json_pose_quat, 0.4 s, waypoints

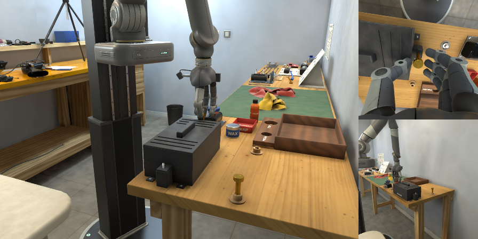R 371 106 132, 0 0 -100, -46 89 0, 31, tips 0 -28 176, 30 26 178, 0 26 178, -30 26 178. Base. Camera 1079 -689 440, -69 66 -30, 69 72 0
{"arm": {"position": [0.371, 0.106, 0.132], "rotation": [0.000, 0.236, -0.972, 0.000], "gripper": 0.031, "thumb": [0.000, -0.028, 0.176], "index": [0.030, 0.026, 0.178], "middle": [0.000, 0.026, 0.178], "ring": [-0.030, 0.026, 0.178]}, "base": [0.000, 0.000, 0.000]}

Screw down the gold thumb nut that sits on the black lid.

{"arm": {"position": [0.371, 0.107, 0.132], "rotation": [0.000, 0.606, -0.796, 0.000], "thumb": [0.000, -0.029, 0.176]}}
